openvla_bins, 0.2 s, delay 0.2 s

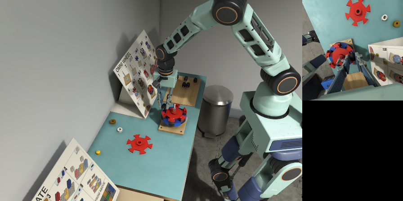R 60 15 1336, 0 76 65, -96 -18 20, 21. Base. Camera 996, 0 -76 -65

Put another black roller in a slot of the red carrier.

128 132 131 128 128 128 0 128 128 128
